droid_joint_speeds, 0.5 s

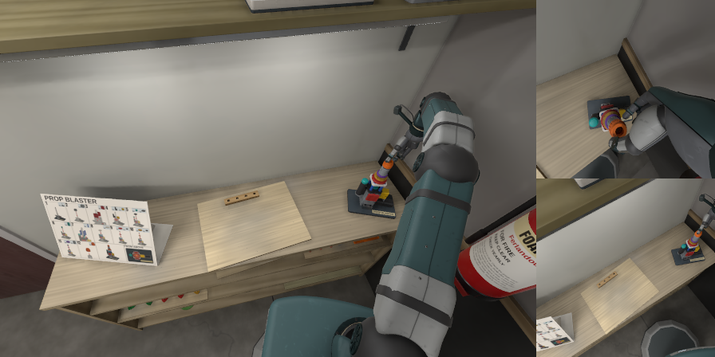R joints 16 62 44 74 32, 689 -153 289, -40 45 -80, 53 -59 -60, 26, tips 16 18 124, 15 75 125, 6 44 74. Torso joints 781. Base. Head 11 51. Camera 15 187 927, 61 12 -78, 19 -98 0

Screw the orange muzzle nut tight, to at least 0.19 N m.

[-0.11, 0.22, -0.42, 0.20, -1.75, 0.73, 0.000, 0.000, 0.000, 0.000, 0.000, 0.000, 0.000, 0.000, 0.000, 0.000, 0.000, 0.000, 0.000, 0.00, 0.00]
